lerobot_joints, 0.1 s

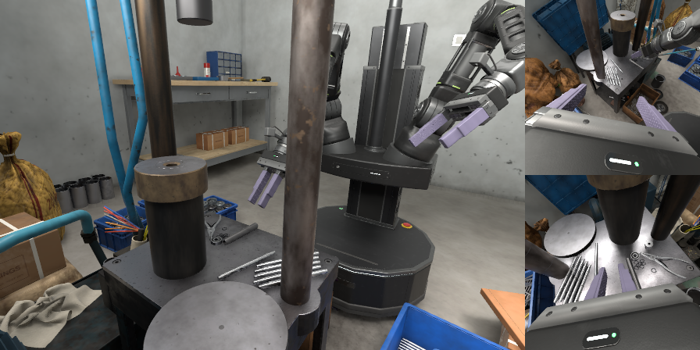R joints -48 45 -42 115 60 -10 142, 632 -136 127, 66 -11 -74, -16 -99 0, 26. L joints 16 -12 -5 126 38 46 70, 474 227 315, 53 -54 -65, -81 -56 -19, 110. Torso joints 245. Camera 1205 271 432, -78 -54 -31, -57 82 2
{"right_j1.pos": -47.7, "right_j2.pos": 44.5, "right_j3.pos": -42.2, "right_j4.pos": 114.8, "right_j5.pos": 60.5, "right_j6.pos": -9.7, "right_j7.pos": 142.5, "right_grip.pos": 24, "left_j1.pos": 15.9, "left_j2.pos": -11.6, "left_j3.pos": -4.9, "left_j4.pos": 126.3, "left_j5.pos": 38.3, "left_j6.pos": 45.8, "left_j7.pos": 70.1, "left_grip.pos": 100, "t1.pos": 244.9}

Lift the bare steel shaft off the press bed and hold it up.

{"right_j1.pos": -53.4, "right_j2.pos": 57.0, "right_j3.pos": -47.4, "right_j4.pos": 108.0, "right_j5.pos": 73.8, "right_j6.pos": -4.3, "right_j7.pos": 141.9, "right_grip.pos": 24, "left_j1.pos": 15.9, "left_j2.pos": -11.5, "left_j3.pos": -4.9, "left_j4.pos": 126.2, "left_j5.pos": 38.4, "left_j6.pos": 45.9, "left_j7.pos": 70.0, "left_grip.pos": 100, "t1.pos": 245.0}
